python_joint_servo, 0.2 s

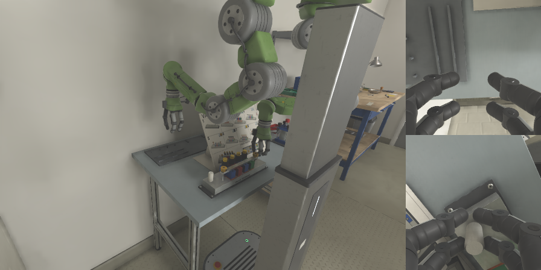R joints -42 -59 29 117 147 106 39, 162 -123 72, 0 1 -100, -86 52 0, 4, tips 18 -12 144, 18 7 144, -18 17 146, -18 -15 146. L joints 4 -29 67 75 119 149 110, 425 222 201, 0 0 -100, -100 8 0, 30, tips 19 23 147, 18 -23 147, -18 -23 146, -18 23 147. Torso joints 836. Base. Camera -329 687 551, 69 -60 -40, -64 -77 4
right.servo_j([-0.728, -1.023, 0.510, 2.048, 2.557, 1.855, 0.681])
right.gripper.move(0.004)
right.move_thumb(0.018, -0.012, 0.144)
right.move_index(0.018, 0.007, 0.144)
right.move_middle(-0.018, 0.017, 0.146)
right.move_ring(-0.018, -0.015, 0.146)
left.servo_j([0.068, -0.508, 1.178, 1.305, 2.071, 2.602, 1.921])
left.gripper.move(0.030)
left.move_thumb(0.019, 0.023, 0.147)
left.move_index(0.018, -0.023, 0.147)
left.move_middle(-0.018, -0.023, 0.146)
left.move_ring(-0.018, 0.023, 0.147)
torso.move(0.836)
base.move(0.000, 0.000, 0.000)

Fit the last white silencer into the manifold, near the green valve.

right.servo_j([-0.726, -1.022, 0.510, 2.045, 2.557, 1.855, 0.675])
right.gripper.move(0.000)
right.move_thumb(0.018, -0.010, 0.143)
right.move_index(0.018, 0.004, 0.142)
right.move_middle(-0.018, 0.006, 0.142)
right.move_ring(-0.018, -0.005, 0.142)
left.gripper.move(0.029)
left.move_thumb(0.019, 0.022, 0.147)
left.move_middle(-0.018, -0.022, 0.145)
